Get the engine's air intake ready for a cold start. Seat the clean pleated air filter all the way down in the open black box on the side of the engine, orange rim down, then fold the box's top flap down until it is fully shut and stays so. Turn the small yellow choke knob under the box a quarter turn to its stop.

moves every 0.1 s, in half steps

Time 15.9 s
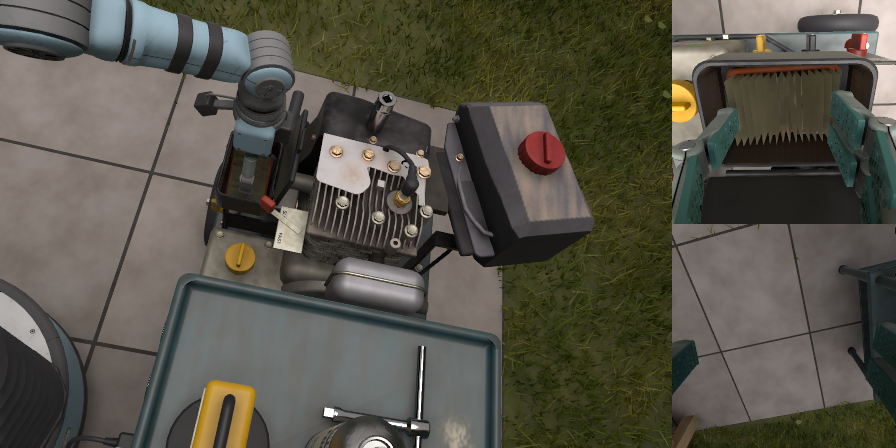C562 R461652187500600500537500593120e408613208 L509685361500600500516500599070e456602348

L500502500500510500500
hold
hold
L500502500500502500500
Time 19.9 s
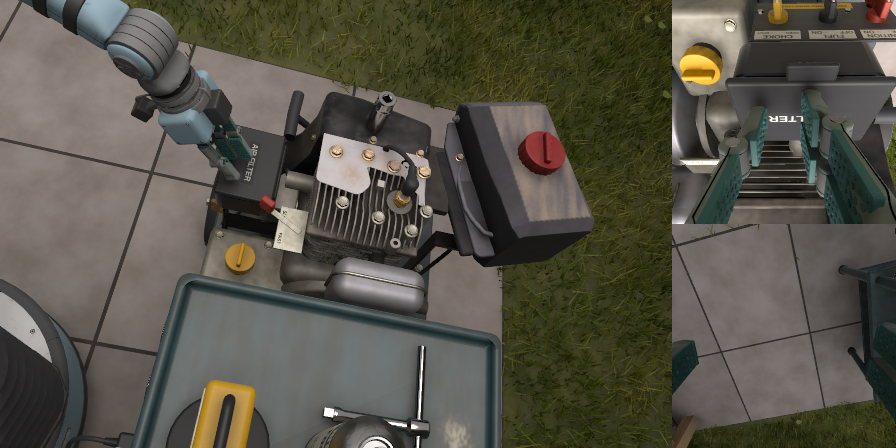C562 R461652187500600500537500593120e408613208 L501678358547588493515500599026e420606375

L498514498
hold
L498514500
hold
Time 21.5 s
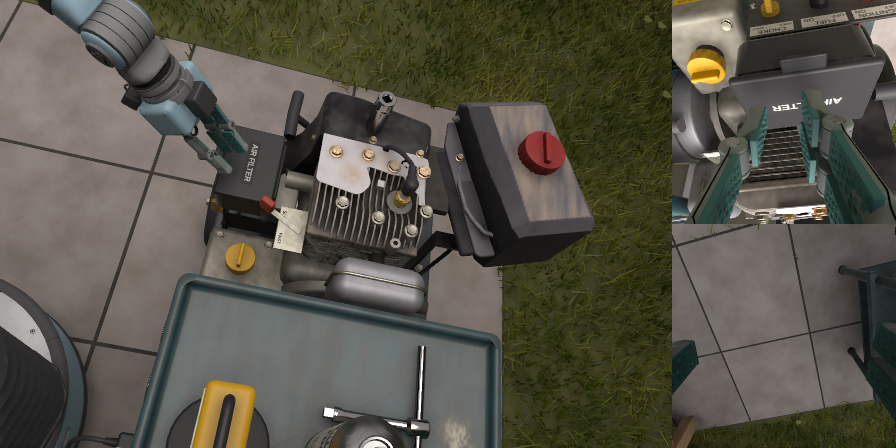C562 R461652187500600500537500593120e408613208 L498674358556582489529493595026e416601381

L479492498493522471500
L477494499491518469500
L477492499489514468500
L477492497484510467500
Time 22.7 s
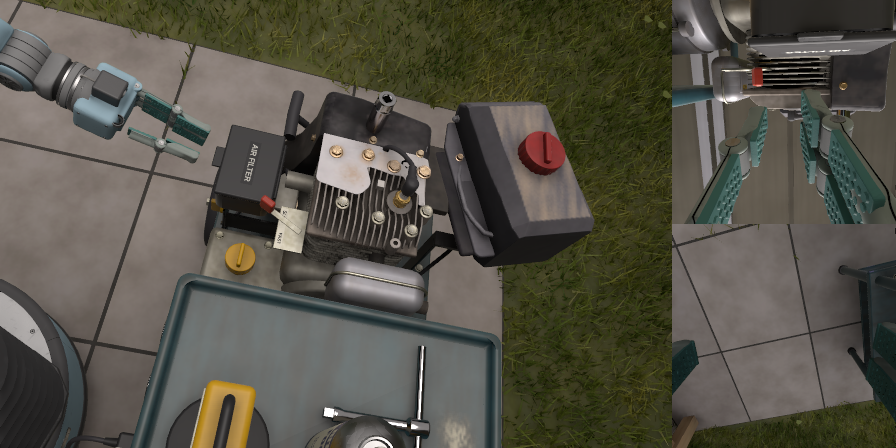C562 R461652187500600500537500593120e408613208 L486669358595521476525499597026e394609374

L484494502489484470500
L485496499492486471500
L488496501495488479500
L492496500499492486500
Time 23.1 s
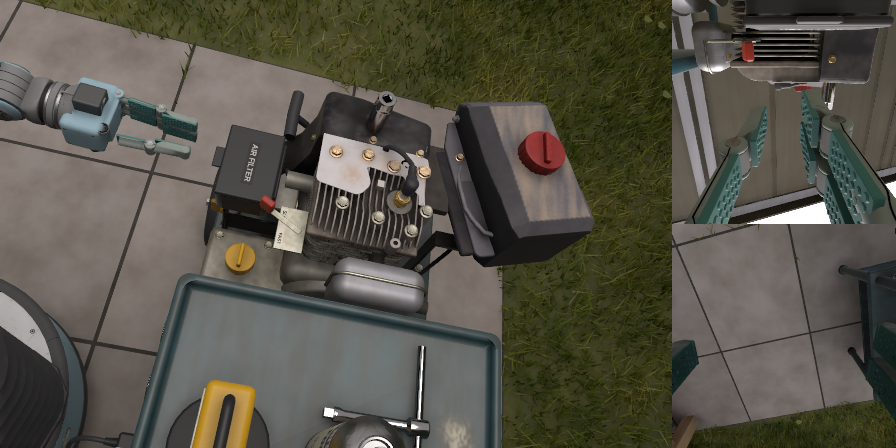C562 R461652187500600500537500593120e408613208 L483668358599503484516500599026e393616365

L496498501500496492500
hold
hold
hold
R500506500 L500506500
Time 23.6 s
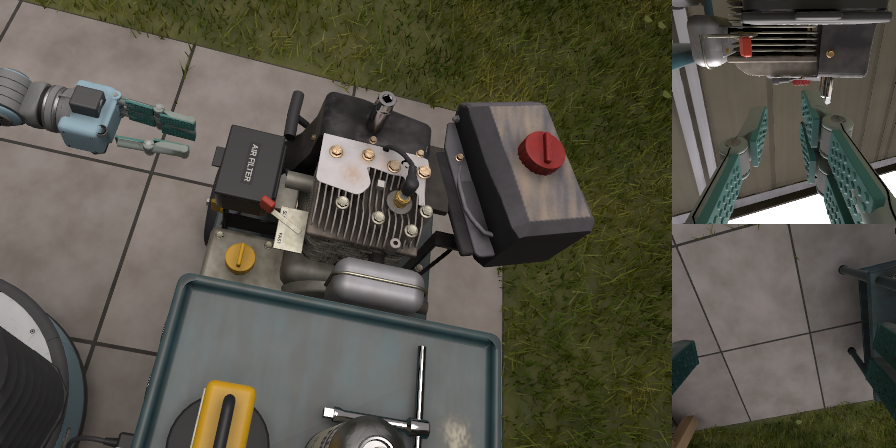C562 R461652187500600500537500593120e408613208 L483668358599500485515500599026e394617363

R500516500e500516500 L500516500e500516500
R500528500e500530500 L500528500e498530502
R500538500e500542500 L502538500e498540502
R500546500e500544500 L500546500e503546497
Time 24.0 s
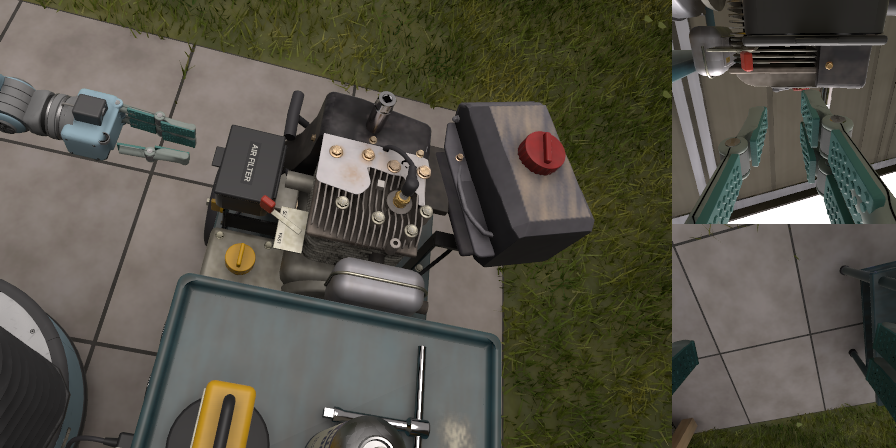C562 R461658187500600500537500593120e408619208 L483674358599500485515500599026e394623363

R500552500e498546500 L500552500e507548492
R500550500e498544500 L500550500e507548492
R500544500e500544500 L500544500e500544500
R500540500e500542500 L500542500e498542500
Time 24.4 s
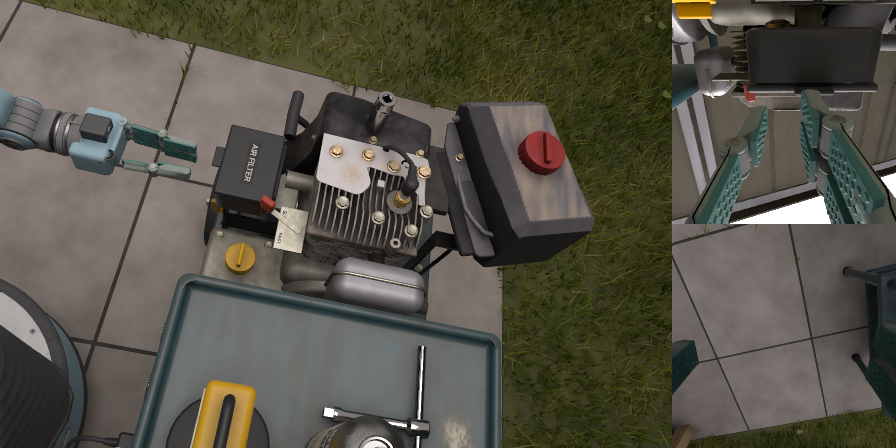C562 R461668187500600500537500593120e407628208 L483684358599500485515500599026e395633362

R500540500e500542500 L500542500e498542500
R500542500e500542500 L500542500e498542500
R500544500e500544500 L500542500e498542500
R500544500e500544500 L500544500e500544500
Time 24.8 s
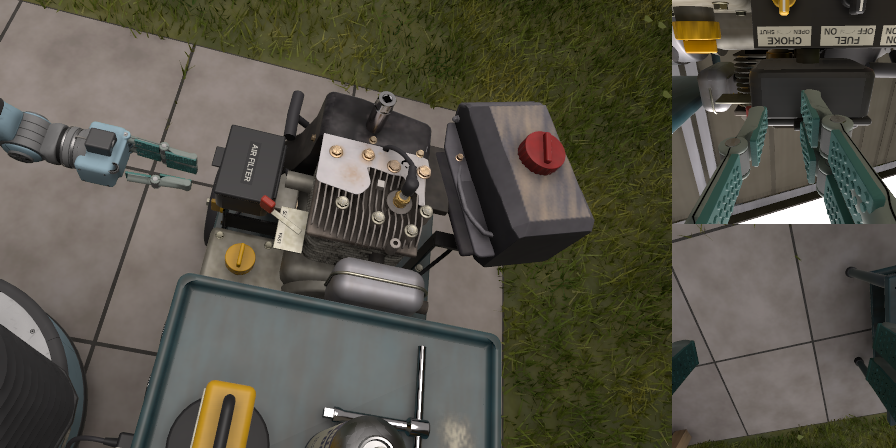C562 R461677187500600500537500593120e407637208 L483693358599500485515500599026e395642362

R500542500e500544500 L500544500e500544500
R500542500e500544500 L500542500e498542500
R500542500e500544500 L500542500e498542502
R500542500e500542500 L498542500e498542500
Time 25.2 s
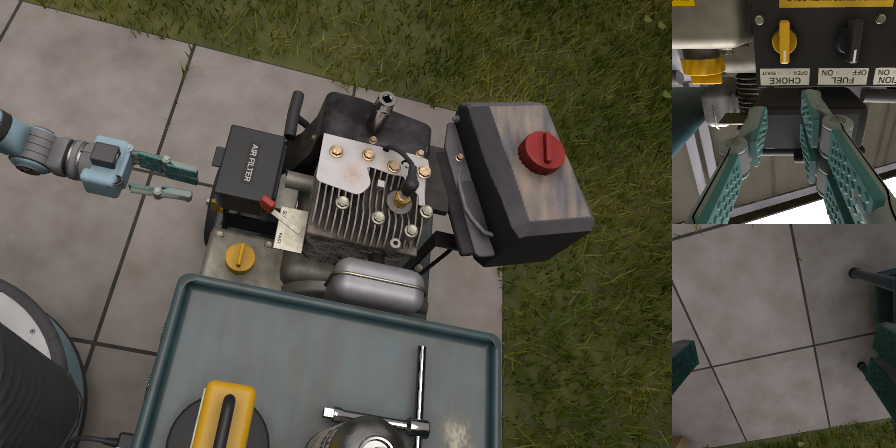C562 R461687187500600500537500593120e407647208 L483703358599500485515500599026e395652362

R500542500e500542500 L498542500e498542500
R500540500e500542500 L500540500e498542502
R500540500e500544500 L500542500e498542502
R500536500e502542500 L500536500e495538505
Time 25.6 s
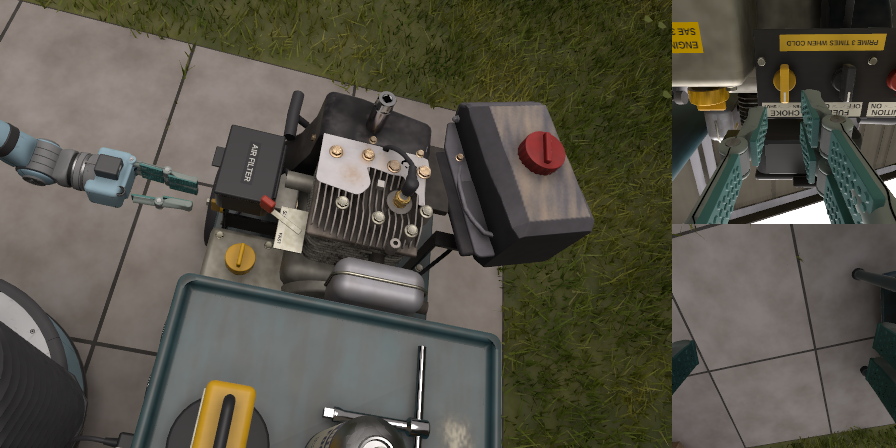C562 R461695187500600500537500593120e407656208 L483712358599500485515500599026e395661362

R498530500e502538500 L500528500e490534510
R500516500e502524500 L500516500e493520508
hold
hold
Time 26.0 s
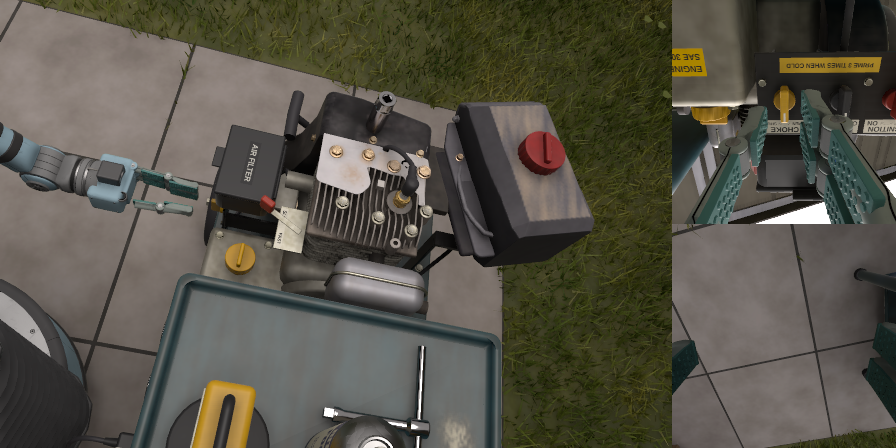C562 R461699187500600500537500593120e408661208 L483716358599500485515500599026e393665363

hold
hold
hold
L510500498
L524498497
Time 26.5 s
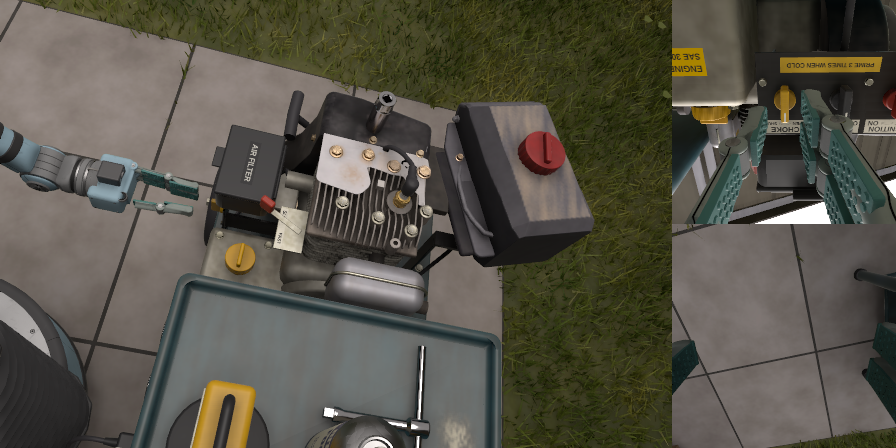C562 R461699187500600500537500593120e408661208 L483716358599500485515500599026e394665363

L536496496
L540494495
L536496494
L528498496
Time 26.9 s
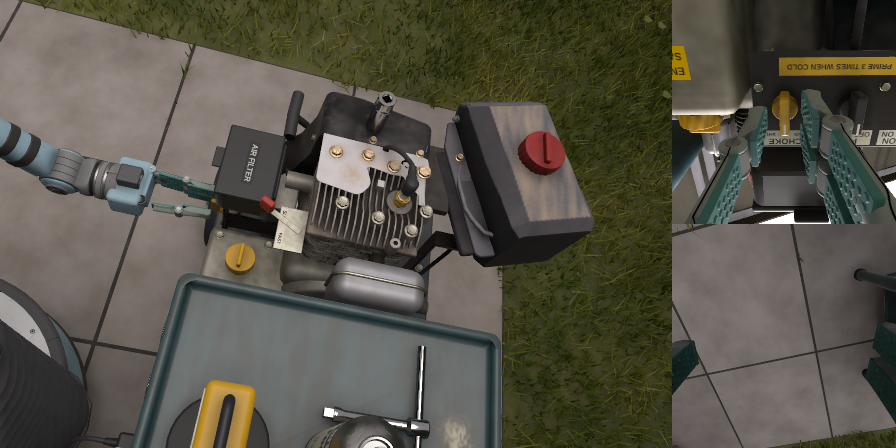C562 R461699187500600500537500593120e408661208 L491715357599500485515500599026e399666362

L516498497
hold
hold
L498500500500500500474
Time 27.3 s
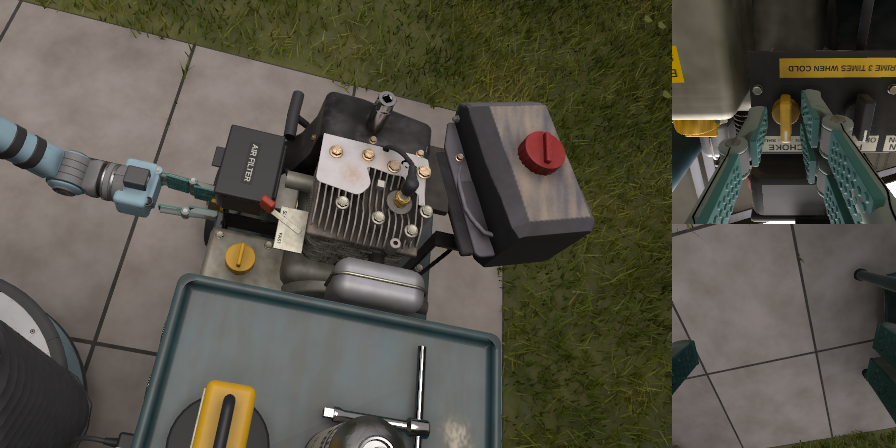C562 R461699187500600500537500593120e408661208 L493714357599500485515500599026e400667362

hold
L500500500
hold
hold
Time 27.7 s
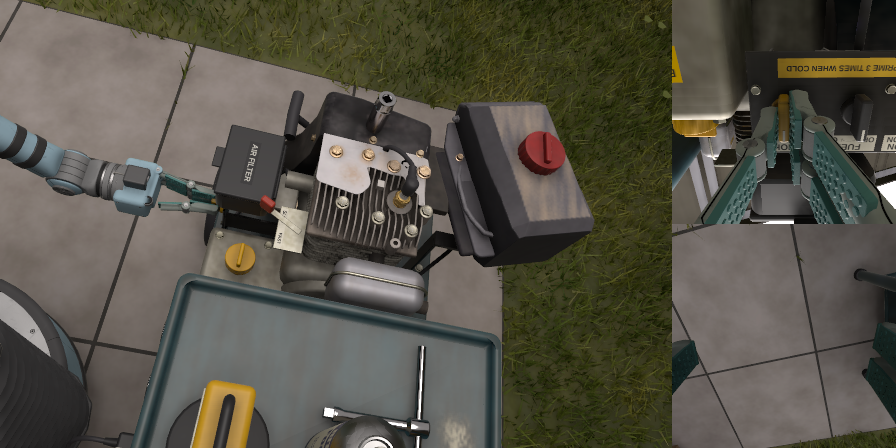C562 R461699187500600500537500593120e408661208 L493714357599500485515500599007e400667362

L500500498
L500500498502500500500
L500500498520500498500
L500500498544500494500
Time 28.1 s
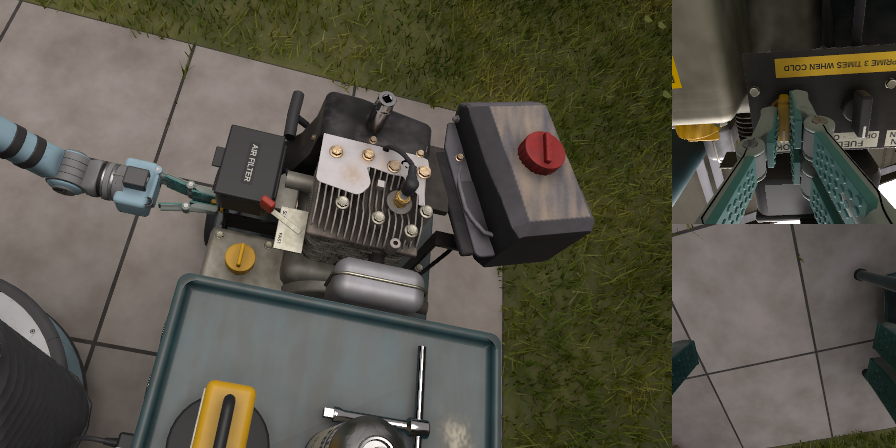C562 R461699187500600500537500593120e408661208 L493714357599500485515490598008e400667362

L500500498572500490500
L500500498593500487500
L500500498603500485500
L500500500607500484500
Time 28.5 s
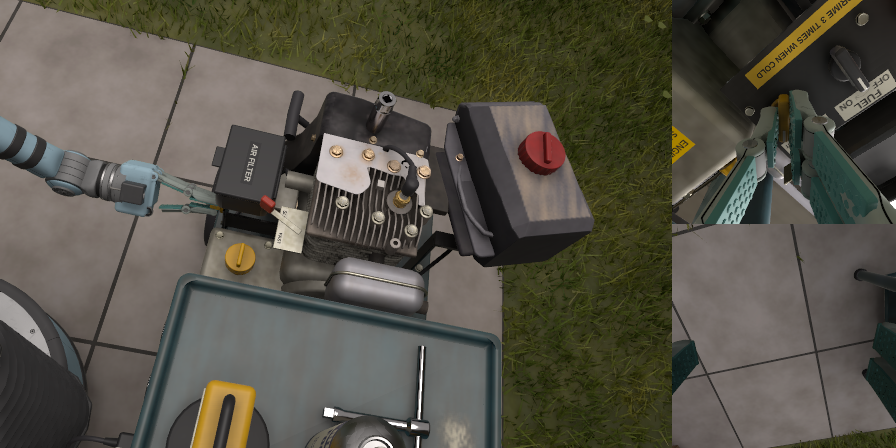C562 R461700187500600500537500593120e408661208 L493715357599500485510429570008e400667362

L500500500603500485500
L500500500599500486500
L500500500583500488500
L500498500566500492500
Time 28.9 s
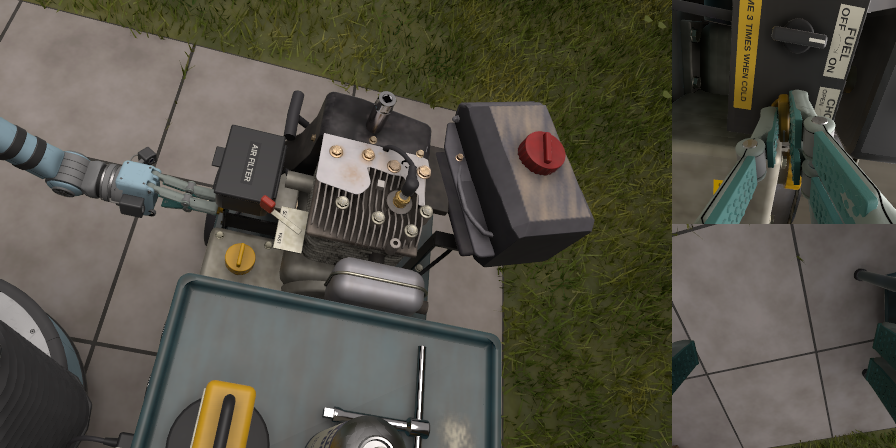C562 R461700187500600500537500593120e408661208 L493715357599500485502401511008e400667362

L500498500548500493500
L500498500530500495500
L500498500516500497500
L500498500512500497500
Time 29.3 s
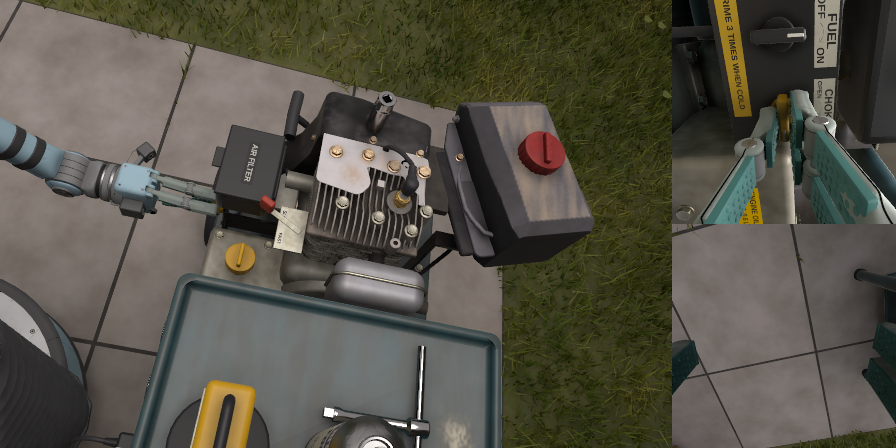C562 R461700187500600500537500593120e408661208 L493715357599500486499400495009e400667362

hold
hold
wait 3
L500496502
hold
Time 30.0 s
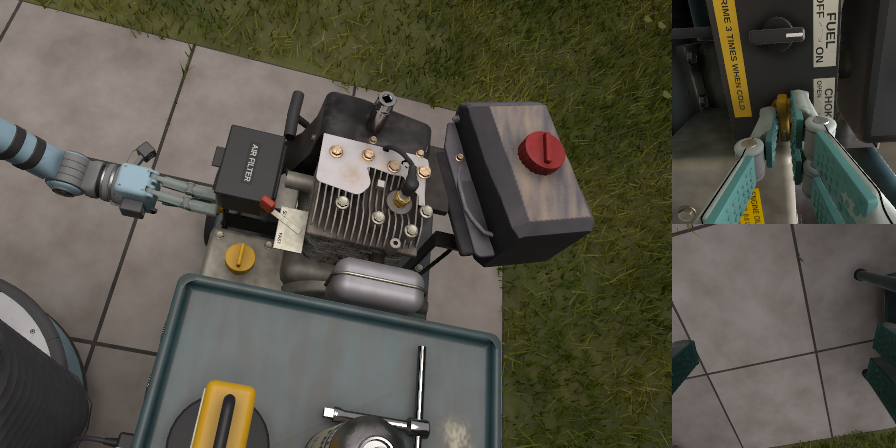C562 R461700187500600500537500593120e408661208 L493715357599500485499400494009e400667362

hold
L500496502506500499513
hold
hold
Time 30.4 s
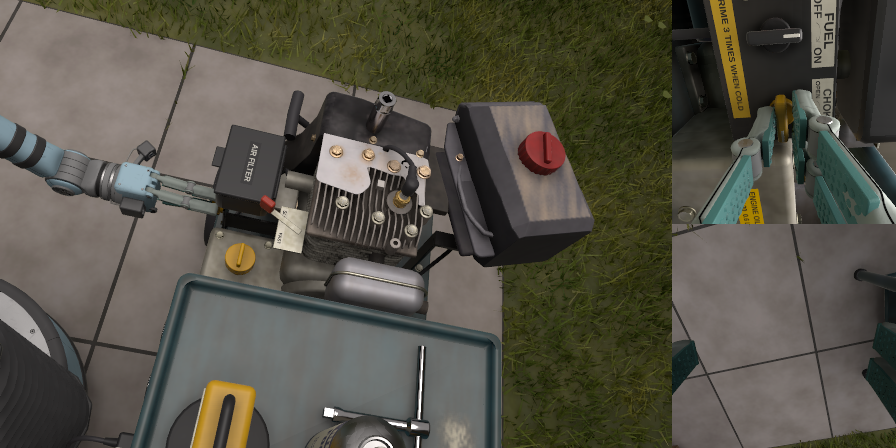C562 R461700187500600500537500593120e408661208 L493714357599501485499400493018e400666362

L500500500
L492502500
L474500504
L452500507
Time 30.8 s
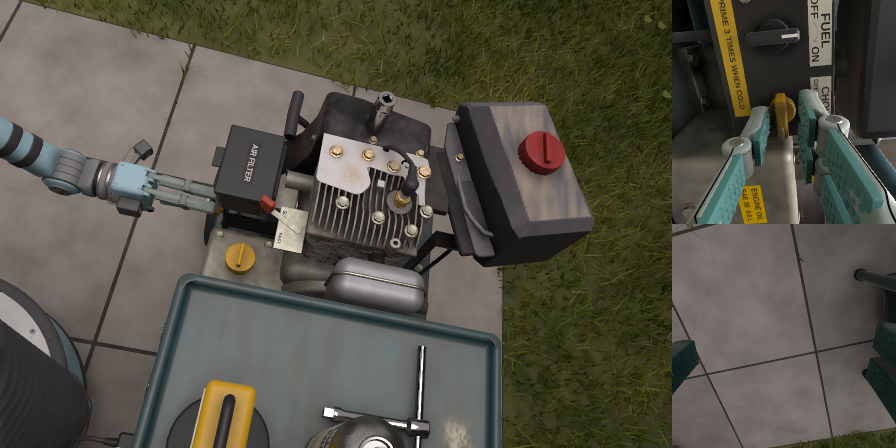C562 R461700187500600500537500593120e408661208 L491714357599501485499400491022e398666363

L434498508
L430500509500500498540
L444500506500500498540
L464500504500500498540
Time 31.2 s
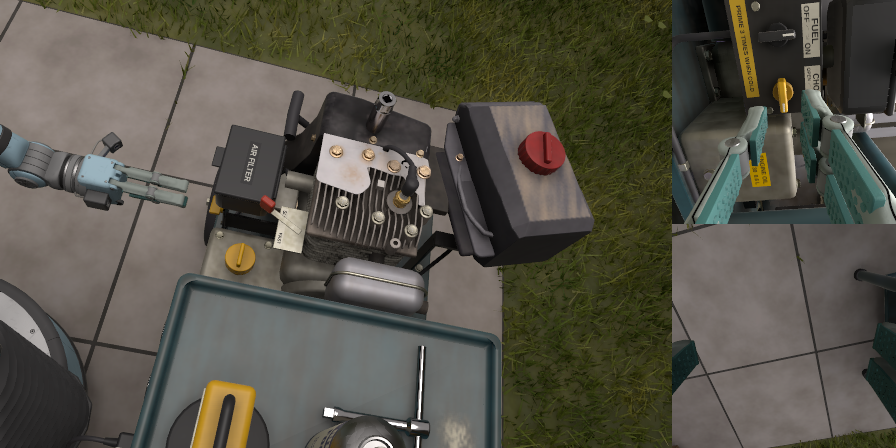C562 R461700187500600500537500593120e408661208 L478714359599500486499400491033e389663365

L484500502500500498537
hold
hold
hold
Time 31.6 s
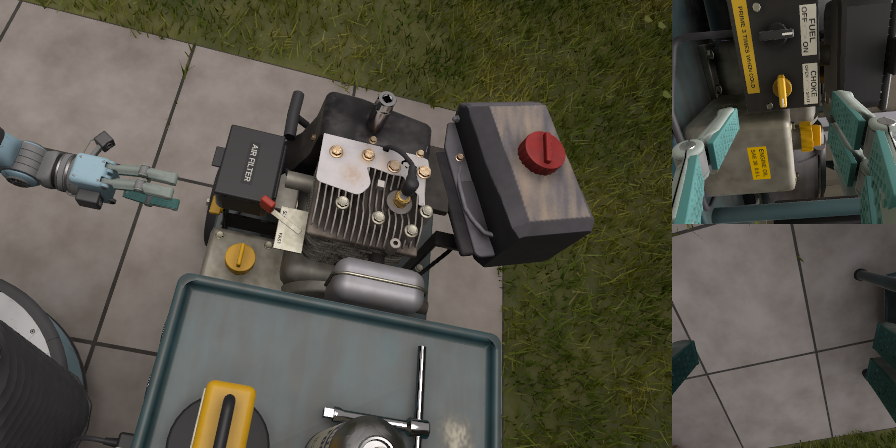C562 R461700187500600500537500593120e408661208 L476714359599500486498400491070e388663365

hold
hold
hold
hold
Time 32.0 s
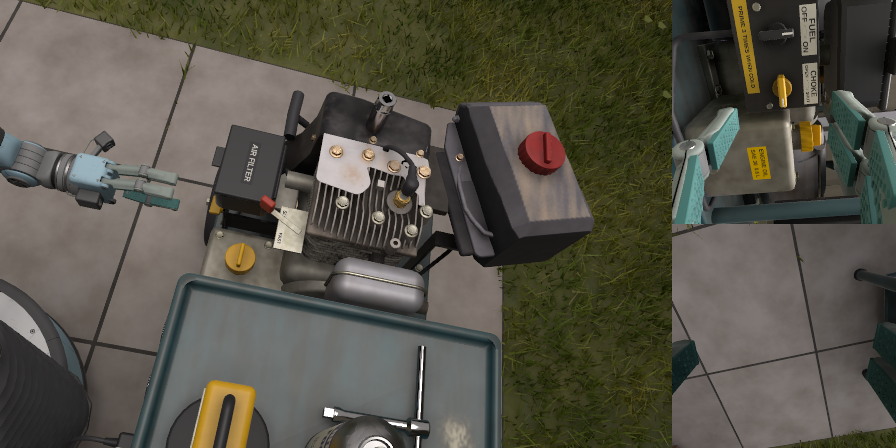C562 R461700187500600500537500593120e408661208 L476714359599500486498400491070e388663365

hold
L500500500
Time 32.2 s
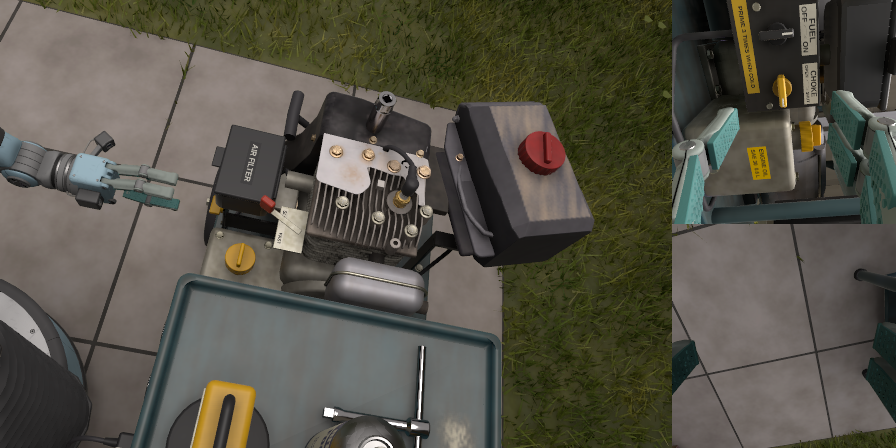C562 R461700187500600500537500593120e408661208 L476714359599500486498400491070e388663365

done
